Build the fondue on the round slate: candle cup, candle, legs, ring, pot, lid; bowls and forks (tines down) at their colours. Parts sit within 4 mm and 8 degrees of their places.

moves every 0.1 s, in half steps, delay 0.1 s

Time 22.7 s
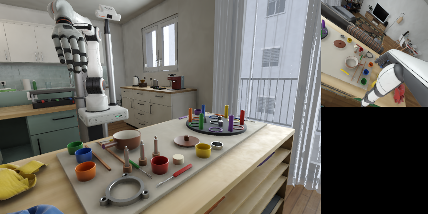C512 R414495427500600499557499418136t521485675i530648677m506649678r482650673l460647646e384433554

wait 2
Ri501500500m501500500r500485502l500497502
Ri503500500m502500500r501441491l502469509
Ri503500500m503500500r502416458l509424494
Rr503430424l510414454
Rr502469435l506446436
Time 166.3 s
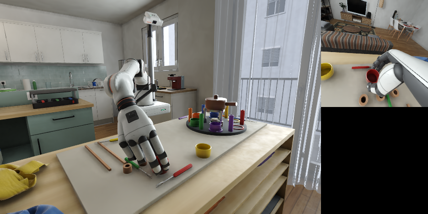C512 R497570367533594507522499402048t521531676i534601678m509600678r486557587l470557578e464495496

Rt501509498i499494499m500495499r500501496l500501497
R502490502t501507499i500495499m500496499r500501496l500501497
R502474502m500497499l500501497
R512460509500498500500t500507499i499496499r499502498
R535460524500494500500t500507499r499502498
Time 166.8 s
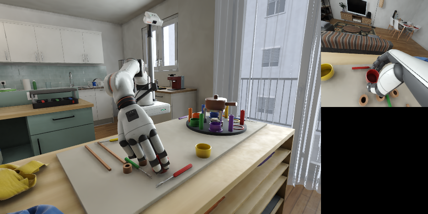C512 R497568367533594507522499402049t521530677i534601678m509600678r486559581l469559574e464494496

R562466541500488500500
R581464552500484500500t501508498r500502499
R593462561500480500500t501509498i500495499
R597464563500478500500m500496499
R601464565500474500500t501511498i500494499m500495499
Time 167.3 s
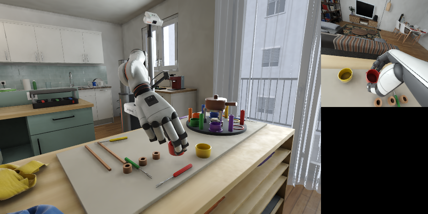C512 R514558378532594510533499405049t521531676i534601678m509600678r486561580l469559573e470481502

R599464563502472500500
R599464563502472500500t501512498i499493499
R599466563502470498500
R599464563500470498500
R601466563500468498500
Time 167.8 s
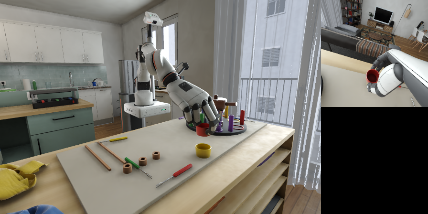C512 R541549395528594518555499417048t521531676i534600678m509600678r486561580l469559573e480473508

R603466564502466498500
R599466561502468500500t501511499i499494499
R599466563502468500500
R599466563502468498500t501510499
R601466563502468498500t501509499i499495499m500496499
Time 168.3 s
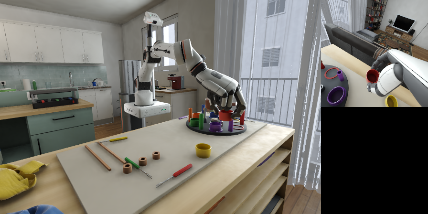C512 R568541412521595525577500437048t521531677i534601678m509600678r486561580l469559573e491475509

R599470563500470498500t501507499m500497499
R594480569500472498500t501506499i500496499m500498499
R590496577502472498500t501505499m500498500r499499501
R576518580502474498500i500497499l501499501
R552544577500476498500t500507499
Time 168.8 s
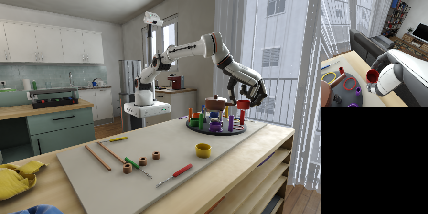C512 R595535430513594530592500461049t521530677i534600678m509600678r486561580l469559573e504487509

R528558570500480498500t500508499i499496500m500497499
R507574560502484498500t500509499r500501499l500501500
R491584554502484500500t501508499i499495499l500501499
R484574539500488500500t501507499
R485554527500492498500t501505499i500496499m500498499
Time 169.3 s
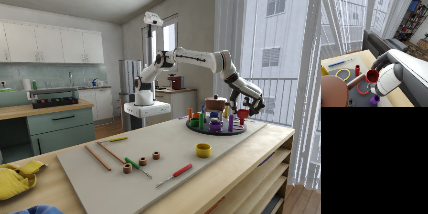C512 R602553448507594532598500480049t521531677i534601678m509600678r485561580l469559573e508481515

R485538519r500500501l501499501
R487526511r500499501
R492510506t501508499m500497500
Rt501509498i499495499r500500499
Rt501510498m500496499l500501499
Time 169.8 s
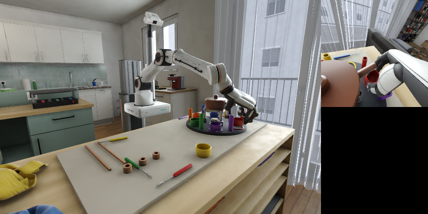C512 R600563453506594533599499483049t521530677i534601678m509600678r486560581l469558574e507478516

Rt501508499
Rm500497499r500501499
R498498502500498500500t501509499m500497499
R498500502
R496504500
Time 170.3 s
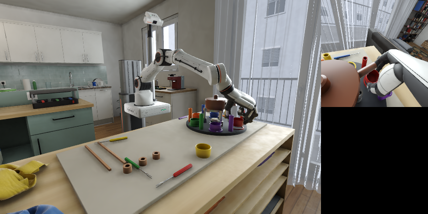C512 R600563453506594533599499484049t522530677i534600678m509600678r486561580l468559573e507479515

R496506500498500500500t500508499
R496508500t500507499
R498508500
R498510500i499496499m500498499
R498506502t501507499
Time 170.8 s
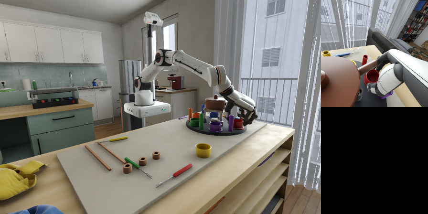C512 R599565452506595532599499484049t521530677i534600678m509600678r486561580l468559573e507479515

hold
R498500502t501509499i500495500m500497500
Rt501510498i500494499m500496499
hold
Rt500505499i499497499m500498499
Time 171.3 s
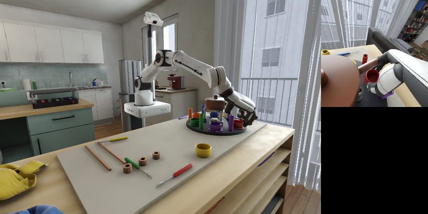C512 R599566452506595532599499484048t522531676i534601678m509600678r486561580l468559573e508480515

R498498502t500499500i499500500m500501500
Ri500501500
Rt500498500i500502500m500502500
R498488500t500498500i500502500m500503500
R500470500t500497500i500503500m500503500
R494458496500502500500t500492500i500508500m500509500r500497504l501498503
R485460489500506502500t500488500i500512500m500513500r500496505
R468470468500512504500t500491500i500510500r500498509l501497508
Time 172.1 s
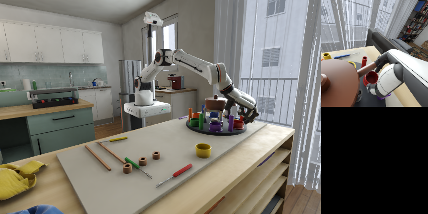C512 R599562452506595532599499484059t521526676i534606678m509606678r486560581l469559573e507478516

R447480445500520504500r500500506l500499505
R426488424500528506500r500500504l501499503
R414492413499536510500r500500503l501500502
R415494411499542510500r500500503l501500502
R414494413497546512500r500500503l500500502
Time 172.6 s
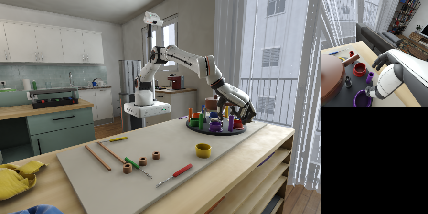C512 R584557436508595531593505462078t521517676i534616678m509617678r486558590l470556580e500475513

R412494413497548514500r500500503l500500503
R413492409497550514500r500499502
R415496411497548514500
R415498411495546514500
R418500414495540512500
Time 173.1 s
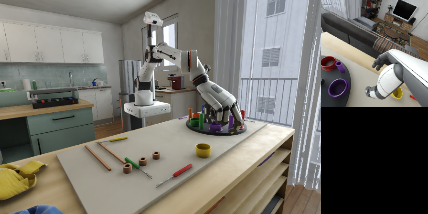C512 R560556411510596527566514426078t521517676i534616678m509617678r486557594l469556584e492474510

R422504418497536510500
R434512432498528508500
R449516447498520508500
R466520464498512506500
R481522479
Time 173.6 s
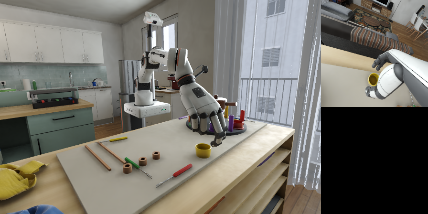C512 R541558391511597523539517410078t521517676i534616678m509617678r486557594l469556584e487484503

R490518491
hold
R500500502
hold
hold
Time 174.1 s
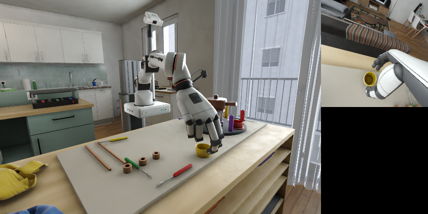C512 R538562388510597522537517409078t521517676i534616678m509617678r486557594l469556584e487489501

hold
R500510508498502500500t500503500i500497500m500497500
R499522512t500509500i500492500m500492500
R499528510t500512500i500488500m500488500
R500524506t500511500i500488500m500488500
R500520504t500508500i500495500m500495500
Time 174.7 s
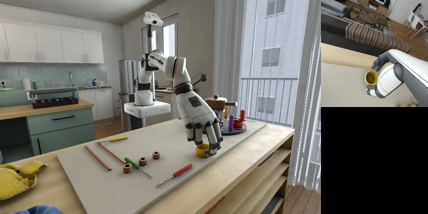C512 R538566389510597521537516408063t521524676i534608678m509609678r486557594l469556584e487486502

R500512504t500502500i500496500m500496500
R500506502t500499500i500499500m500499500
Rt501504499i499496499m500497499r500500498l501500498
Rt501510498i499495499m500496498r500500496l501501496
Rt501512498i499495499m500495499r500500496
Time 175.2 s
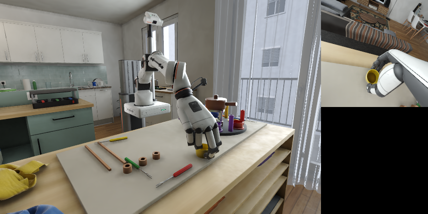C512 R539569389510597521537516408052t521528676i534601678m509602678r486557593l470556584e487487502

Rt501512498i500494499m500495499r500500496l501501496
Rm500494499r500500496l501501497
Ri499493499r500500496l500501497
Rr500501496l500500497
Rr500501496l500501497
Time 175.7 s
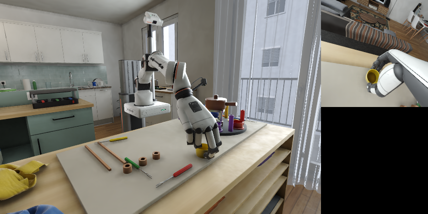C512 R539569389510597521536516408050t522530676i534600678m509601678r486557587l470558578e487486502

hold
R498498502t500511499r499501496l500501497
R498500502
hold
Rt501512498r500502499l500501499
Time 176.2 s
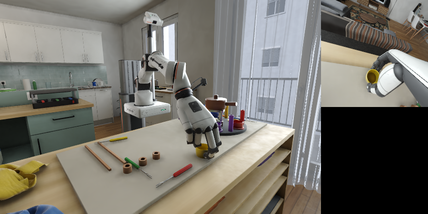C512 R538569389510597521537516408050t521529676i533600678m509601678r486558581l469559573e487487502

hold
hold
R498480502i500494499r499502499
R500460504500498500500
R507440512498492500500
R521434527500486500500
